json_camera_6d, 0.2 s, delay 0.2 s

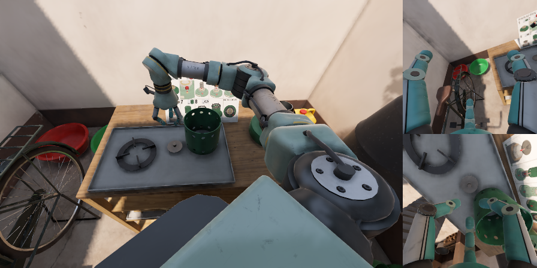R -132 -59 665, 0 65 76, 86 -39 33, 41, tips 0 -29 146, 24 14 146, -24 14 147. L -522 18 144, -23 -46 86, 96 -23 14, 142, tips 0 82 147, 71 -41 147, -71 -41 147. Base. Head -38 49. Camera 1515, 0 -66 -75
{"right": {"position": [-0.132, -0.059, 0.665], "rotation": [-0.509, -0.659, 0.554, 0.861, -0.386, 0.332], "gripper": 0.041, "thumb": [0.000, -0.029, 0.146], "index": [0.024, 0.014, 0.146], "middle": [-0.024, 0.014, 0.147]}, "left": {"position": [-0.522, 0.018, 0.144], "rotation": [-0.132, -0.860, -0.494, 0.964, -0.228, 0.139], "gripper": 0.142, "thumb": [0.000, 0.082, 0.147], "index": [0.071, -0.041, 0.147], "middle": [-0.071, -0.041, 0.147]}, "base": [0.000, 0.000, 0.000], "head": [-0.668, 0.850]}

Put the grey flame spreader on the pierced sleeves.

{"right": {"position": [-0.136, 0.007, 0.737], "rotation": [-0.553, -0.632, 0.542, 0.833, -0.417, 0.364], "gripper": 0.041, "thumb": [0.000, -0.028, 0.147], "index": [0.025, 0.015, 0.146], "middle": [-0.025, 0.014, 0.147]}, "left": {"position": [-0.521, 0.018, 0.144], "rotation": [-0.131, -0.860, -0.493, 0.964, -0.227, 0.139], "gripper": 0.142, "thumb": [0.000, 0.082, 0.147], "index": [0.071, -0.041, 0.147], "middle": [-0.071, -0.041, 0.147]}, "base": [0.000, 0.000, 0.000], "head": [-0.667, 0.850]}
